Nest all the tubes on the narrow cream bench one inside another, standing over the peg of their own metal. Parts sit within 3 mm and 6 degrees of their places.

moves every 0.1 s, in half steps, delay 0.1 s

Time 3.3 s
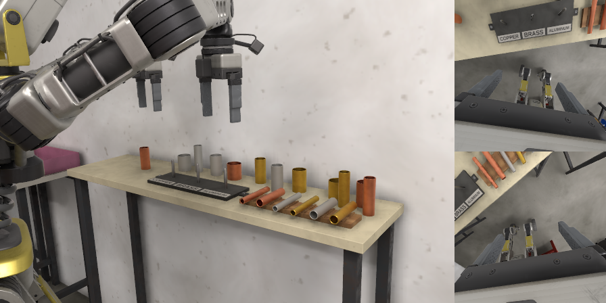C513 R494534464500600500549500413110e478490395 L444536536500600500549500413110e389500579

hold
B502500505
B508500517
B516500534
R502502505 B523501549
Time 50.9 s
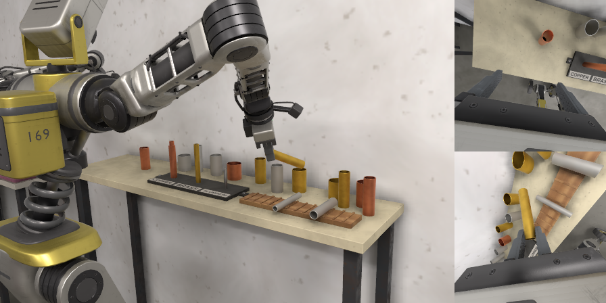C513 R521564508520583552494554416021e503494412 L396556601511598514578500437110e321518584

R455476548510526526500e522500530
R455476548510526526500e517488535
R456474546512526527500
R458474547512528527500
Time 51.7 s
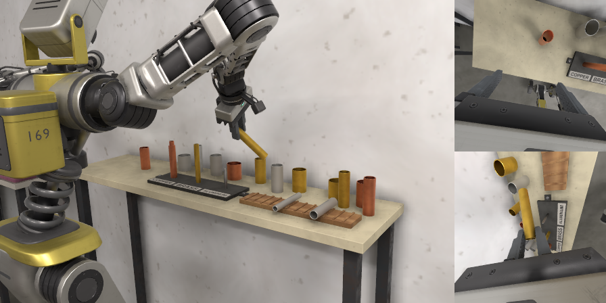C513 R502553528509581558442552437021e507483429 L396556601511598514578500437110e321518584

R456474546510526526500
R458474547512526527500
R458474547512528527500
R458474547510528526500e499488543
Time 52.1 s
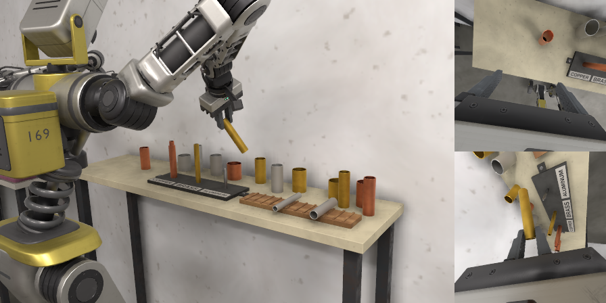C513 R493548539506577564421543455021e504476439 L396556601511598514578500437110e321518584

R458474547510526526500e513508539
R460474547510526526500e517514539
R459474546510526526500e515514543
R459476546510528526500e514514544
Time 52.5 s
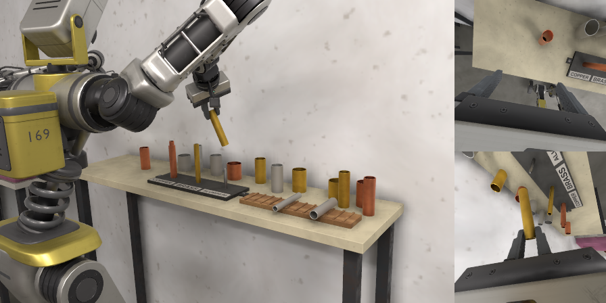C513 R484542549504573568407528475021e507478448 L396555601511598514578500437110e321518584

R461478545510528526500e515518547
R462480543512526527500e512520548
R463484541512526527500e503510548
R468488537509524525500e495500545
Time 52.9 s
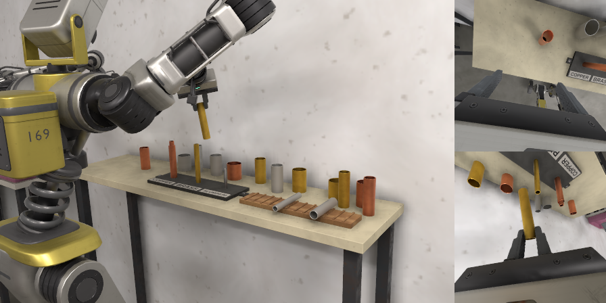C513 R476538558504568573401510496021e509481459 L396556601511598514578500437110e321518584

R477500524507518520500
R489512512505512512500
R495518504503506506500
R499514502
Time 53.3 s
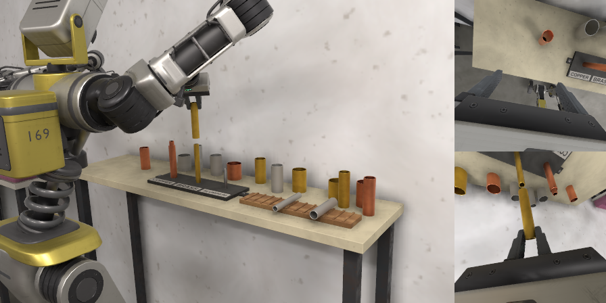C513 R472540562504566575400500506021e509481464 L396556601511598514578500437110e321518584

R501510498500502500500
hold
R500500500
hold
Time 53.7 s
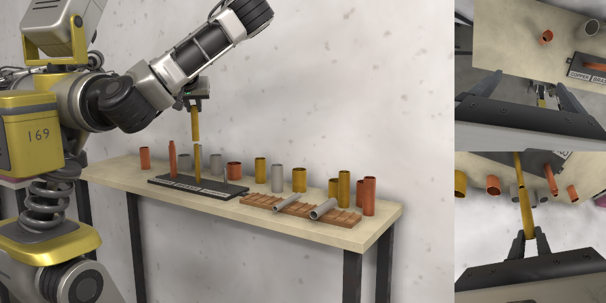C513 R472541562505566575400500507021e509482465 L396556601511598514578500437110e321518584

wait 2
R500504500498500499500
R500512500497500498500
R500520500
R501524498
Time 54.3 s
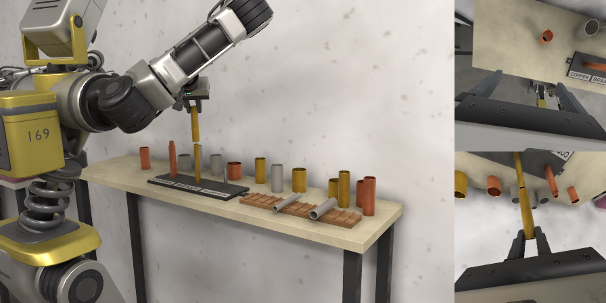C513 R472543562506567574400501507021e509482466 L396556601511598514578500437110e321518584

R499528497
R500532500
R500544500500498500500
R500554500500496500500
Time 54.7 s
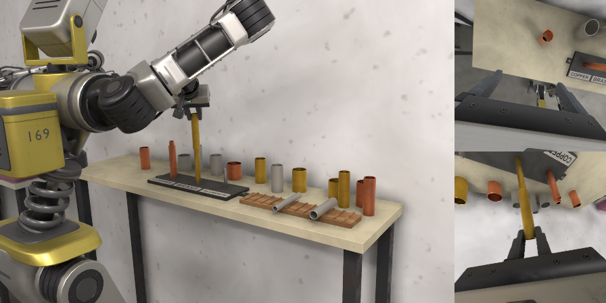C513 R472548562506567574400501507021e510485468 L396556601511598514578500437110e321518584

R500558500500494500500
R498560499500492500500
R498562499500492500500
R501560498500494500500
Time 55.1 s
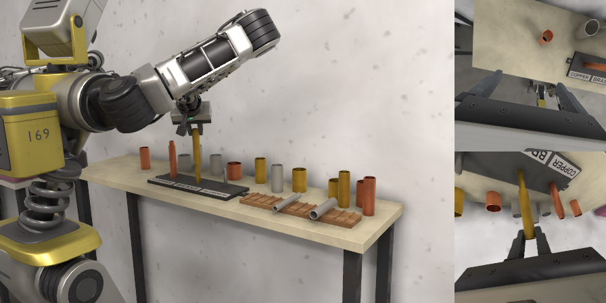C513 R472562562502567574400501501021e515496473 L396556601511598514578500437110e321518584

R501552498500494500500
R501542498e506526510
R500528500500498500500e499508511
R498518499e497500510
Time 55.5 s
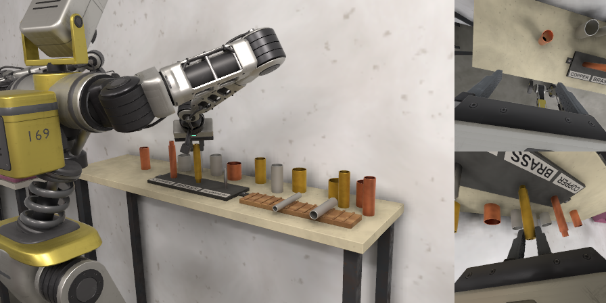C513 R472573562499567574400501498021e516502475 L396556601511598514578500437110e321518584

hold
hold
R500500500
hold
R500500500500500500516
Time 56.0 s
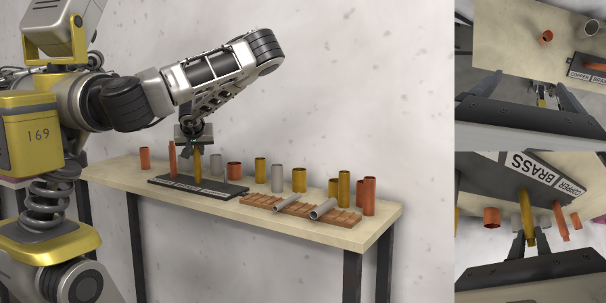C513 R472574562499567574400501498021e516501476 L396556601511598514578500437110e321518584

hold
hold
hold
hold
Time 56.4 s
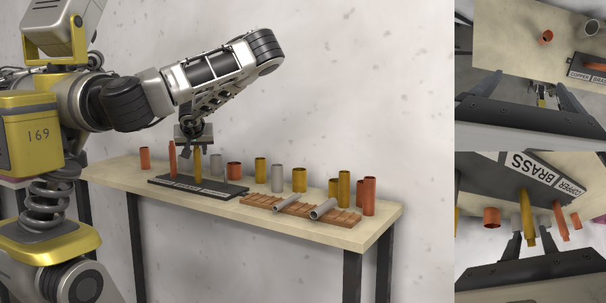C513 R472574562499567574400501498037e516501476 L396556601511598514578500437110e321518584

R500498500
R500494500
R500486500
R500480500499498497500
R502476497496490491500
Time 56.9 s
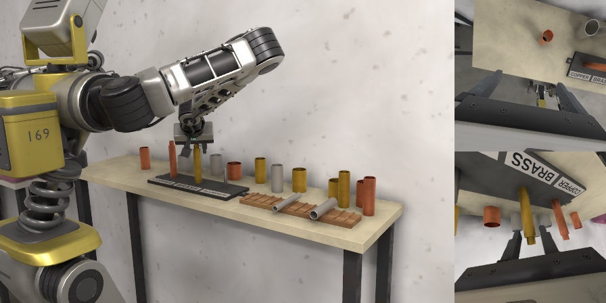C513 R472573562499567574400501498037e516500475 L396556601511598514578500437110e321518584

R505474491494484483500
R510474485494478478500e487458479
R516480479491474475497e494470469
R522486473491474475500e499480465
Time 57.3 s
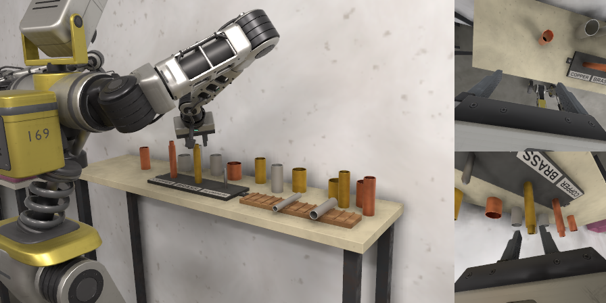C513 R474567559498570571402514484036e513490471 L396556601511598514578500437110e321518584

R525488468491474475500e494478465
R526492466490474474500e499482461
R527496464490474472500e503494461
R529502461490474472500e504496459
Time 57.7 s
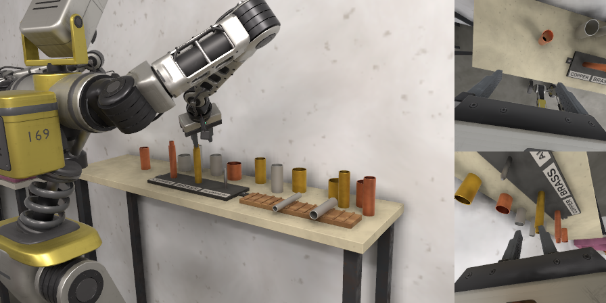C513 R479565553499575566412530464034e513487462 L396556601511598514578500437110e321518584

R531502460491474475500e504498456
R532504458491474475500e501496457
R532506458490472472497e496490461
R533506457490472472500e491486463
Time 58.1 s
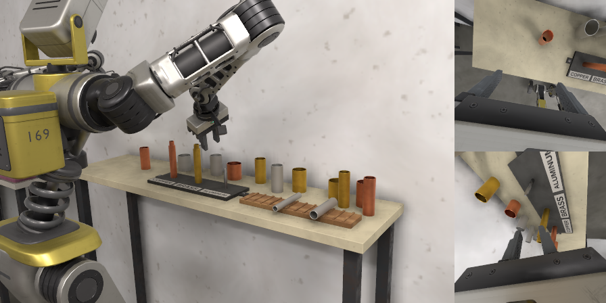C513 R486565544502579561428543446034e513486453 L396555601511598514578500437110e321518584

R533506457490474474500
R534508455490474474500
R536508456492474473500
R536508456492474473500
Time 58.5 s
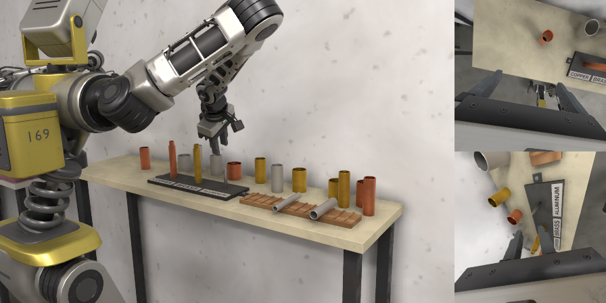C513 R493567534507582556450551430031e511484444 L396556601511598514578500437110e321518584

R536508456490474474500
R536506456490474474500
R536506456490474472497
R536506456490474472500
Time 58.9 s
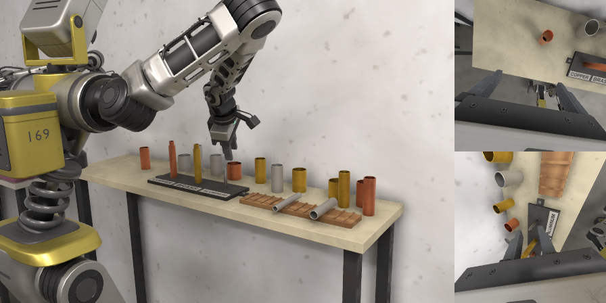C513 R501568524512584553475554420031e509484435 L396556601511598514578500437110e321518584

R535508458490474474500
R535508458491474475500e483492470
R535508458491474475500
R534508459490474472500
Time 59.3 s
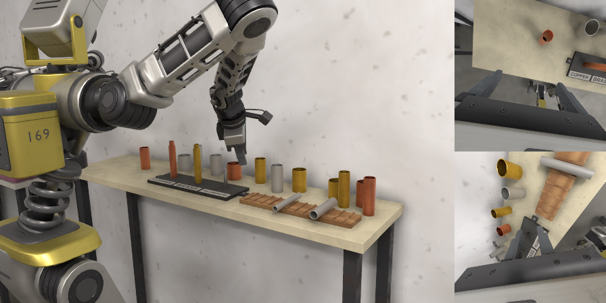C513 R509570515519584550502551414028e505482428 L396555601511598514578500437110e321518584

R533510461490474472500
R533510461491476475500
R530512462491476475497
R529514464490474474497
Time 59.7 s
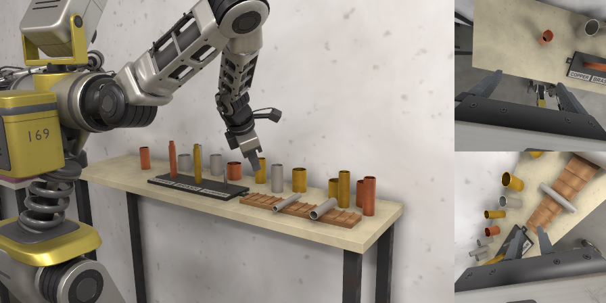C513 R516572507526583549528542414028e502482422 L396556601511598514578500437110e321518584

R528516465490474474500
R529516468490474472500
R525518471492474473500
R524522472491476475500
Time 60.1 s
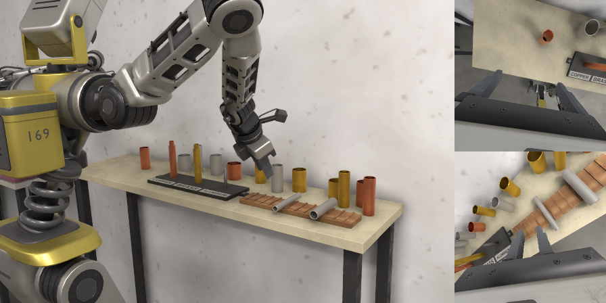C513 R522576499533580549552528419025e501484418 L396556601511598514578500437110e321518584

R521526475491476475500e505536471
R519530478490474474500e507554463
R516532484491474475500e507560463
R510532490492480477500e510556474
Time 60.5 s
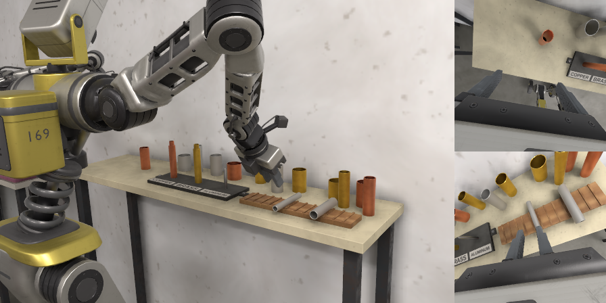C513 R526581494539577551571511430025e502494410 L396556601511598514578500437110e321518584

R505528496494484483500e509550480
R503522499497490489500
R501516498
hold
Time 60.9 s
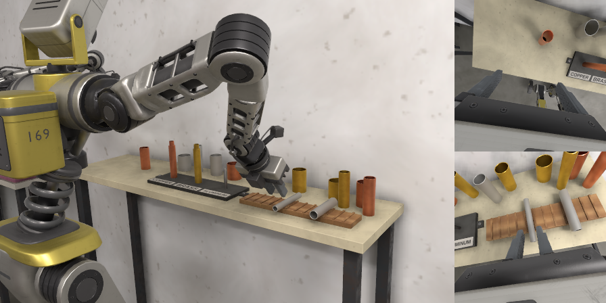C513 R527587493542574553578500438025e504502408 L396555601511598514578500437110e321518584

R500502500
hold
hold
hold
R498510499
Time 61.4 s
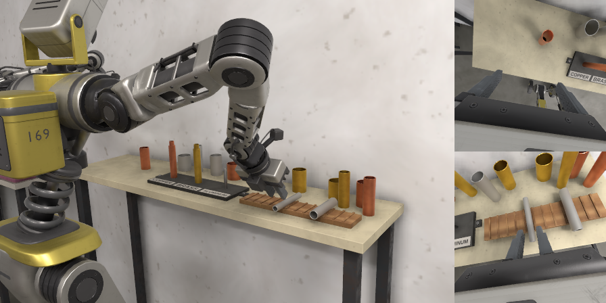C513 R527588493542574552578500438025e504502408 L396556601511598514578500437110e321518584

R498522499
R500530500e506544490
R501534498e500558479
R498532499e497558480
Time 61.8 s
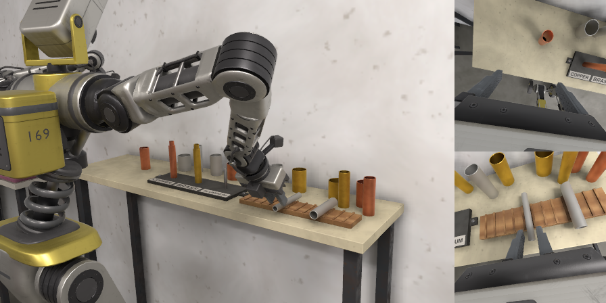C513 R527593493542574552578500438025e505510406 L396556601511598514578500437110e321518584

R497524501e496548486
R499516502e498530492
hold
hold
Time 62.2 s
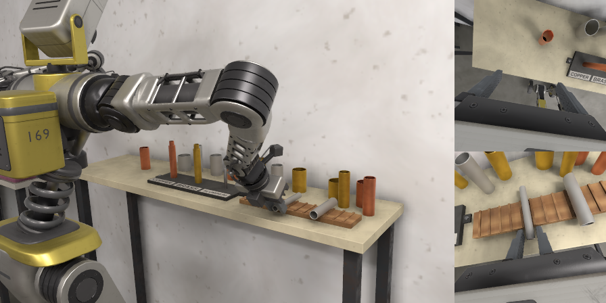C513 R527597493542574553578500438025e504517404 L396556601511598514578500437110e321518584

R498500499
R498500499500500500475
hold
hold
hold
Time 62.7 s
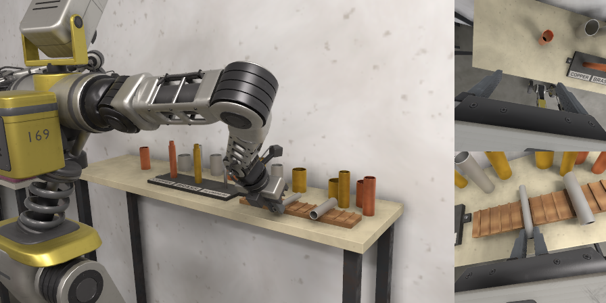C513 R526597493542574552578500438015e504517404 L396556601511598514578500437110e321518584

R500496500
R500484500
R500468500
R500448500
